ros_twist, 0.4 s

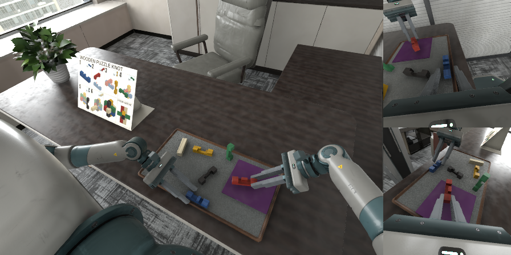R 520 -225 53, -28 71 -64, 93 37 0, 21. L 375 -33 28, 1 -82 -58, -100 -1 0, 44. Base. Camera 98 -269 746, 57 40 -72, 51 -86 -8

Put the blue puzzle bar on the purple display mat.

right_twist: {linear: {x: 0.000, y: 0.000, z: 0.000}, angular: {x: 0.00, y: 0.00, z: 0.00}}
right_gripper: {position: 0.011}
left_twist: {linear: {x: 0.000, y: 0.000, z: 0.000}, angular: {x: 0.00, y: 0.00, z: -0.01}}
left_gripper: {position: 0.000}
cmd_vel: {linear: {x: 0.000, y: 0.000}, angular: {z: 0.000}}
